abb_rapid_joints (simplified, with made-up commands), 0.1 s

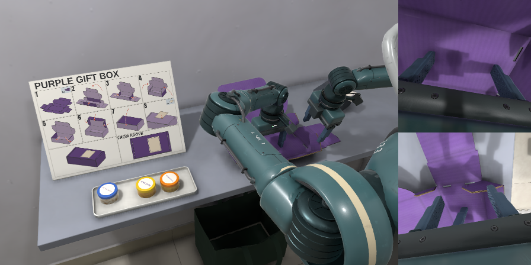R joints 91 36 -95 108 75 -80 -17, 477 -118 924, 27 1 -96, -96 -1 -27, 77. L joints 93 9 -111 71 99 -71 60, 519 23 855, 1 0 -100, 0 100 0, 99. Torso joints 368. Base. Camera -182 501 1569, 74 -26 -62, -34 -94 -1
T_ROB_R: MoveAbsJ [91.4,36.4,-95.3,107.9,75.3,-80.3,-17.2], v10, fine, tool0;
T_ROB_R: g_MoveTo 76.6;
T_ROB_L: MoveAbsJ [92.9,9.1,-111.0,71.2,99.1,-71.5,60.3], v10, fine, tool0;
T_ROB_L: g_MoveTo 99.2;
Set_torso [368.2];
Set_base [0.0,0.0,0.0];

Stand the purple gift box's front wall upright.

T_ROB_R: MoveAbsJ [90.8,34.8,-95.1,102.3,78.0,-80.3,-21.7], v300, fine, tool0;
T_ROB_R: g_MoveTo 76.2;
T_ROB_L: MoveAbsJ [91.5,7.7,-112.1,69.3,98.6,-71.3,59.9], v100, fine, tool0;
T_ROB_L: g_MoveTo 99.7;
Set_torso [366.8];
Set_base [-0.1,0.0,0.0];
